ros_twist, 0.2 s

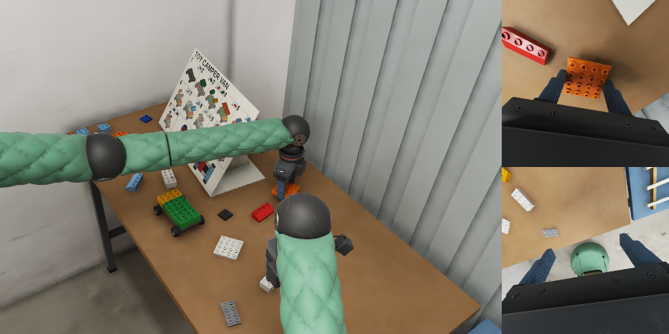R 732 -107 255, 0 0 -100, 0 -100 0, 110. L 1021 342 39, 0 0 -100, 83 56 0, 63. Base. Camera 407 -499 993, 38 66 -65, 89 -46 5

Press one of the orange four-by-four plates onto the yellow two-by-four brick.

right_twist: {linear: {x: -0.002, y: 0.000, z: 0.001}, angular: {x: 0.00, y: 0.00, z: 0.00}}
right_gripper: {position: 0.110}
left_twist: {linear: {x: -0.211, y: -0.001, z: 0.082}, angular: {x: 0.02, y: -0.02, z: -0.24}}
left_gripper: {position: 0.053}
cmd_vel: {linear: {x: 0.000, y: 0.000}, angular: {z: 0.00}}
